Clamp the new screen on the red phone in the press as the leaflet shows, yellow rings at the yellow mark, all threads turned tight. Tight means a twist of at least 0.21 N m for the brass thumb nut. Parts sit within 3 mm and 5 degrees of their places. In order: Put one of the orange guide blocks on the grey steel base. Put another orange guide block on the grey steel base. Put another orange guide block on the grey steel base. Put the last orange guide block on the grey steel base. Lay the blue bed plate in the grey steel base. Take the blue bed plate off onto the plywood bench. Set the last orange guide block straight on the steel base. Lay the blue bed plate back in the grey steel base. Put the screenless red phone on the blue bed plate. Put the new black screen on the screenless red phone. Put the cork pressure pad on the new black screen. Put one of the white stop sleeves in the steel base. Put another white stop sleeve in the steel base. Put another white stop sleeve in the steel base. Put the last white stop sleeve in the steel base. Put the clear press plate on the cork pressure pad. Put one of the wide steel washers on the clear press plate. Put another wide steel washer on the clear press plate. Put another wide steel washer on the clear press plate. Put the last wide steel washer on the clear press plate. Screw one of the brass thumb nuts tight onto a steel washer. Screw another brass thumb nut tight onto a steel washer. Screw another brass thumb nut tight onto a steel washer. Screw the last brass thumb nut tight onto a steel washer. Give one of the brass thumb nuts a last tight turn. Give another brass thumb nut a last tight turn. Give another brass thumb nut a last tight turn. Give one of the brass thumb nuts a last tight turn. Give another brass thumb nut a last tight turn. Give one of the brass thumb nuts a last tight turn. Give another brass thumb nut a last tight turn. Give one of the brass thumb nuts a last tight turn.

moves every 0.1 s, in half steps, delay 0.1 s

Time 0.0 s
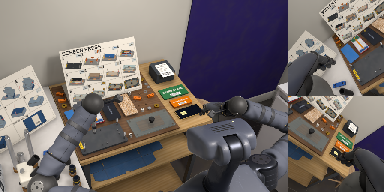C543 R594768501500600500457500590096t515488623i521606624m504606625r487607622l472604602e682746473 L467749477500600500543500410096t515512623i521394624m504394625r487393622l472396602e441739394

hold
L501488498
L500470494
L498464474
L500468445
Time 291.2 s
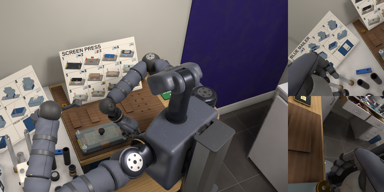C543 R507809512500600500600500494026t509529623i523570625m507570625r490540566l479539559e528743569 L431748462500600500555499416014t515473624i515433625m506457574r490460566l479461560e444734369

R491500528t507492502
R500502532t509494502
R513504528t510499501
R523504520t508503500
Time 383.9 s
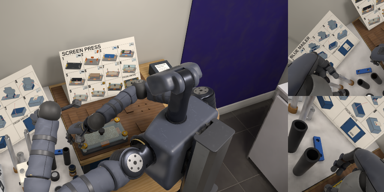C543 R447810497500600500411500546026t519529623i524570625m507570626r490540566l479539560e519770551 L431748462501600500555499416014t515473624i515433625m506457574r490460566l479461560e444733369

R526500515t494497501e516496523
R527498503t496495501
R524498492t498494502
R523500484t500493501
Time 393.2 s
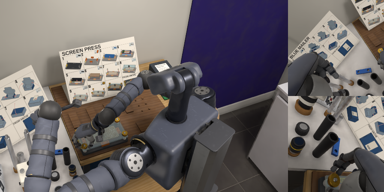C543 R457811493501600501401501486031t515523624i524570625m507570626r490541562l479539556e527761564 L431748463500600500555499416014t515473624i515433625m506457574r490460566l479461560e444733369

R500500500497414501500r500500502l500500502e514452526
R497498501499440502500r500500502
Rl500501501
hold
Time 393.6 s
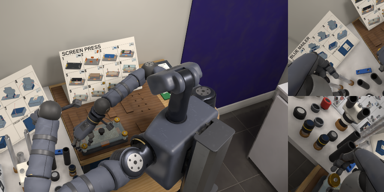C543 R457811493500600502421501438031t515523624i524570625m507570626r490541565l479538559e529755567 L431748462501600500555499416014t515473624i515433625m506457574r490460566l479461560e444733369

R502498501498500499500
hold
hold
Rt500501500i500498500m500498500
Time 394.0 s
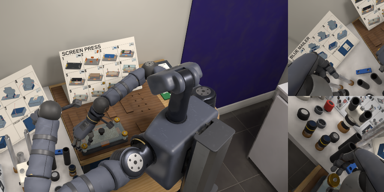C543 R457811493501600501422501438031t515523624i524570625m507570626r490541566l479539559e529755567 L431748462501600500555499416014t515473624i515433625m506457574r490460566l479461560e444733369

Rt500504500i500495500m500494500
hold
Rt500504500i500495500m500494500
Rt500499500i500495500m500499499
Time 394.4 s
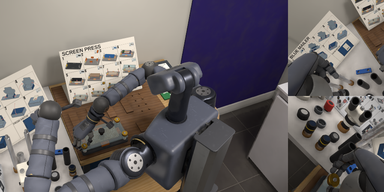C543 R457811493500600501422501438024t515526624i524565625m507565626r490541566l479539559e529755567 L431748462501600500555499416014t515473624i515433625m506457574r490460566l479461560e444733369

Ri500495500
Rt501508498i499496499m499494498
Rt502521494i498491496m499488496r500500498l500500498
Rt503525492i498489495m499487495r500500497
R502500501499526502500t502523493l501500497e508540496
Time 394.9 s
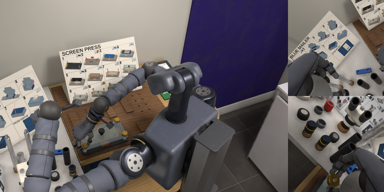C543 R457811493501600501422501438020t515528624i524563625m506563625r490541564l479539558e529755567 L431748462501600500555499416014t515473624i515433625m506457574r490460566l479461560e444733369

R500500500499564502500r500500497e510578485
R500500500499590502500t502524493i498489497m500487495r500500497l501501498
R499500502499598502500t506526491i498488496m500485494l500500498
R499498502499576502500t509529489i497487495m499483492r500500497l500500498
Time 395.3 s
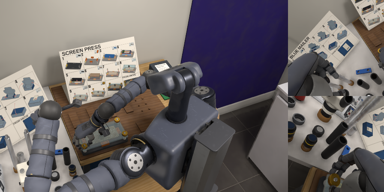C543 R457811493500600500400500490018t508530623i524561625m507564626r490541561l479540555e528768562 L431748462500600500555499416014t515473624i515433625m506457574r490460566l479461560e444733369

R499498502500536500500t512530488i497486495m499481491l500500498
Rt514530488i497487495r500501497l500501498
Rt515530488l500501498
Rt515529489i497488495
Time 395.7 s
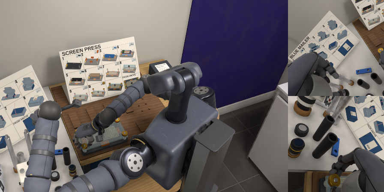C543 R457811493500600499400500506017t507530623i525560624m508564625r490541558l479541552e526769560 L431748462501600500555499416014t515473624i515433625m506457574r490460566l479461560e444733369

Rt507514496i498494498m498491496
Rt499500500i499500500m499500500r500499501l500499501
Rt499499500i500502500m500502500
Rt500497500i500503500m500503500
R501500503t501497500i500503500m500503500
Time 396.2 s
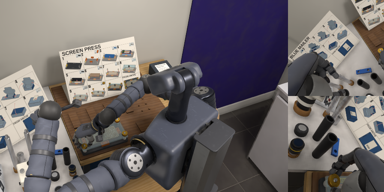C543 R457811493500600500400500506022t506527623i525563625m507567626r490540558l478540553e526769560 L431748462501600500555499416014t515473624i515433625m506457574r490460566l479461560e444733369

R502500501500500500500t504492500i500509500m500508500r500500502l501500502
Rt506493501i500511501m500506500l501500504
Rt506496501i499508501m499504500r500501504
Rt505499501r500500504l500499504
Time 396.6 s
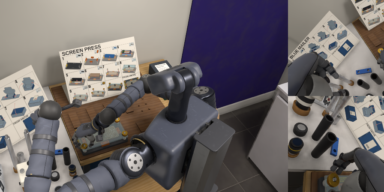C543 R457811493500600500400500506038t511520624i525573626m507573626r490541561l479540556e526769560 L431748462501600500555499416014t515473624i515433625m506457574r490460566l479461560e444733369

Ri499500500l500500502
Rt502500500l500500502
R500498500r500500502l500500501
R500490500
R500480500r500500502
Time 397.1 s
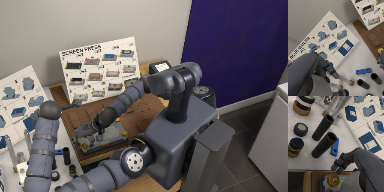C543 R457810493500600500400500506038t515520624i524573626m506573626r490540565l479539559e526769560 L431748462501600500555499416014t515473624i515433625m506457574r490460566l479461560e444733369

R493482514500490500500
R482496538500478500500
R472508560500466500500
R467512571500460500500
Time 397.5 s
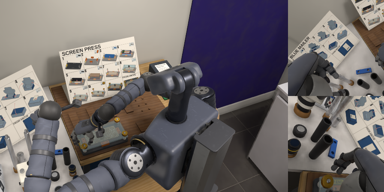C543 R454808498500600500400500495038t515520624i524573626m506573626r490540566l479539559e530766565 L431748462501600500555499416014t515473624i515433625m506457574r490460566l479461560e444733369

R469510568500462500500
R473508559499466502500e520482523
R478504543499474502500
R486502529499484502500
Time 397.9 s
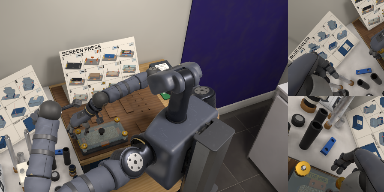C543 R448810512500600500405500468038t515520624i524573626m506573626r490540566l479539559e534763570 L431748462501600500555499416014t515473624i515433625m506457574r490460566l479461560e444733369

R492502516500492500500
R498500506500496500500
hold
hold
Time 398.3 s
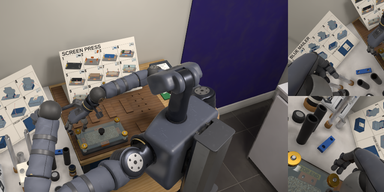C543 R446811515500600500407500463038t515520624i524573626m506573626r490540566l479539559e535763570 L431748462501600500555499416014t515473624i515433625m506457574r490460566l479461560e444733369

Rt500501500i500498500m500498500
Rt500505500i500494500m500494500
hold
R500500500t500505500i500494500m500494500
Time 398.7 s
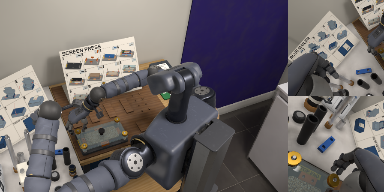C543 R446811515500600500407500463030t515524624i524569626m506569626r490540566l479539559e535763570 L431748462501600500555499416014t515473624i515433625m506457574r490460566l479461560e444733369

Rt500504500i500494500m500494500
Rt500504500i500494500m500494500
Rt500504500i500494500m500494500
Rt500501500i500498500m500498499
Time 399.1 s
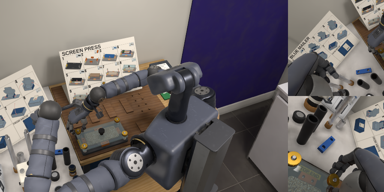C543 R446811515500600500407499463022t515526625i524563626m506564626r490540566l479539559e535763570 L431748462501600500555499416014t515473624i515433625m506457574r490460566l479461560e444733369

Rt501514496i499493497m500492496r500500499l500500499
Rt503526491i498488495m499487493r500500497l501500497
Rt504534486i497484493m499483492
R500500500500524500500i497484494r500500497e499514494
R500502500501562498500t503525491i498487496m500487494r500500497l501500498
R500502500501588498500t503523492i498488496m500487495l500500498
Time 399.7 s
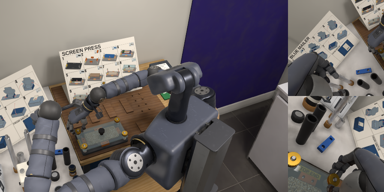C543 R446811515500600500403500475019t514529624i524562625m506563625r491540563l479539556e534765569 L431748462501600500555499416014t515473624i515433625m506457574r490460566l479461560e444733369

R500502500502596501500t505526491i498487496m499485494r499500497l500500498
R500500500502578501500t507529489i497486495m499483493r499500497l500500498
R501500503502540501500t509532487i497485494m498481491l500501498
Rt511532487m499480491r500501497l500501498
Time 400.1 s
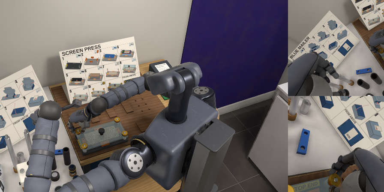C543 R446811514500600500406500533018t509529624i525560625m507564626r490540559l479539554e528768563 L431748462501600500555499416014t515473624i515433625m506457574r490460566l479461560e444733369

Rt512532487
Rt513532487l500501499
Rt506517495i497493497m498490496
Rt499500500i499500500m499500500r500499501l500500501
Rt499499500i500501500m499501500
Rt500498500i500502500m499502500
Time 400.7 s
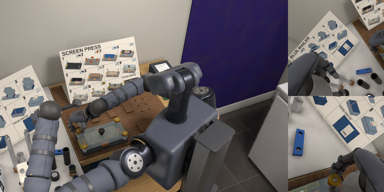C543 R446811514499600501406499534021t509528624i525561625m508566626r490540558l478541552e528768562 L431748462501600500555499416014t515473624i515433625m506457574r490460566l479461560e444733369

Rt500497500i500503500m499503500
Rt502493500i500509500m499507500r500500502l500500501
Rt504492500i500512500m500507499r500500503l500500503
R501500498498500499500t504495500i499510500m500505499r500499504
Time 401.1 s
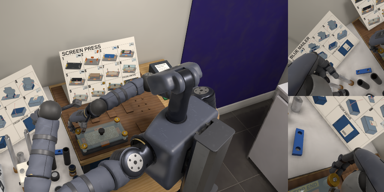C543 R446811515500600501406499535031t510523624i525567625m507571626r490540559l478540553e528768563 L431748462501600500555499416014t515473624i515433625m506457574r490460566l479461560e444733369

Rt504499500i498504500r500500502l500500503
Rr500500502
R500498500i499499500r500500502l500500502
Ri500499500
R500490500500498500500m500499500r500500502
